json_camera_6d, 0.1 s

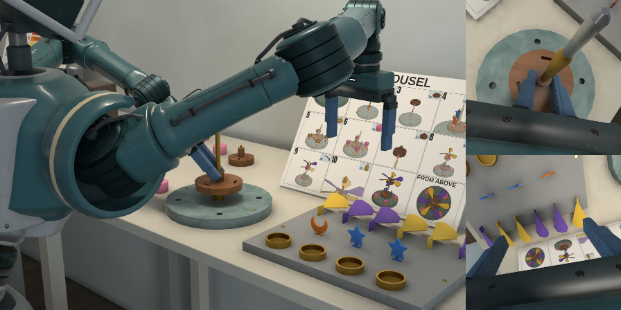R 224 -33 1192, 1 96 29, -67 -21 71, 110. L -35 35 1377, 62 77 11, -21 30 -93, 21. Base. Camera 496, -1 -96 -29
{"right": {"position": [0.224, -0.033, 1.192], "rotation": [-0.739, 0.206, -0.642, -0.674, -0.207, 0.709], "gripper": 0.110}, "left": {"position": [-0.035, 0.035, 1.377], "rotation": [0.753, -0.559, -0.348, -0.208, 0.299, -0.931], "gripper": 0.021}, "base": [0.000, 0.000, 0.000]}

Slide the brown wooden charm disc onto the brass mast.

{"right": {"position": [0.224, -0.033, 1.192], "rotation": [-0.739, 0.206, -0.642, -0.674, -0.207, 0.710], "gripper": 0.110}, "left": {"position": [-0.035, 0.035, 1.377], "rotation": [0.755, -0.557, -0.347, -0.208, 0.299, -0.931], "gripper": 0.000}, "base": [0.000, 0.000, 0.000]}
